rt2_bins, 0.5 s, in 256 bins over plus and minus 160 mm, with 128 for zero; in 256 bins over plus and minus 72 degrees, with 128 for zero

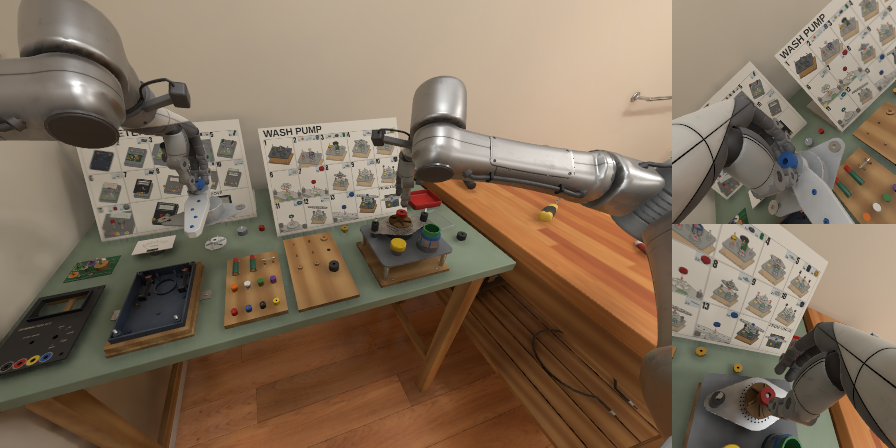R 621 -252 169, 0 -1 -100, 94 -34 0, 30, tips 15 27 134, 26 74 135, 6 74 136, -11 44 71. L 607 174 247, 0 0 -100, -100 7 0, 17, tips 16 -33 134, 26 -67 135, 7 -67 135, -11 -47 60. Base. Camera 142 -14 461, 80 -13 -59, -16 -99 0

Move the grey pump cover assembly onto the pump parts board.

0 128 128 128 128 128 128 181 128 128 128 128 128 128 128 128 128 128 128 128 126 82 117 128 127 127 248 127 128 128 128 128 128 128 128 128 128 128 128 128 128 128
